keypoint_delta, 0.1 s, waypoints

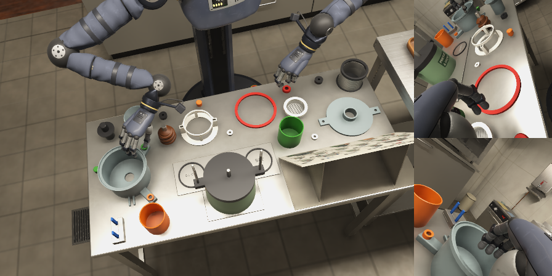R -325 1056 538, -23 91 -35, -51 -42 -75, 42, tips 15 18 124, 21 75 125, 4 75 125, -12 76 122, -27 78 109. L 185 1070 805, 0 100 0, 81 0 58, 46, tips 15 -17 124, 24 -77 125, 6 -77 125, -10 -40 66, -22 -39 59. Base. Camera 1178, -8 88 47, 100 9 0

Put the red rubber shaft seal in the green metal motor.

R499500499500498498504502504t500500500i500500500m500500500r500500500l500500500 L516549523500500493503501506t500500500i500499500m501500500r500500500l501499499
